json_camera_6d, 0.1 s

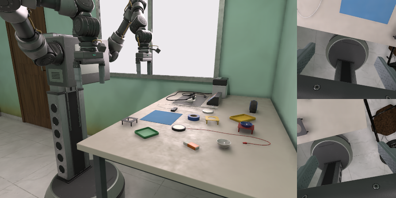R -226 -65 735, 1 97 24, -47 21 -86, 110. L -25 -148 1089, 1 97 23, -47 21 -86, 110. Base. Camera 1140, 0 -97 -24
{"right": {"position": [-0.226, -0.065, 0.735], "rotation": [0.881, 0.107, -0.461, -0.473, 0.210, -0.856], "gripper": 0.110}, "left": {"position": [-0.025, -0.148, 1.089], "rotation": [0.883, 0.104, -0.459, -0.470, 0.210, -0.857], "gripper": 0.110}, "base": [0.000, 0.000, 0.000]}

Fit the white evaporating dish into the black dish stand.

{"right": {"position": [-0.226, -0.065, 0.735], "rotation": [0.881, 0.108, -0.460, -0.473, 0.210, -0.856], "gripper": 0.110}, "left": {"position": [-0.025, -0.148, 1.089], "rotation": [0.883, 0.105, -0.458, -0.470, 0.209, -0.857], "gripper": 0.110}, "base": [0.055, 0.001, 0.033]}
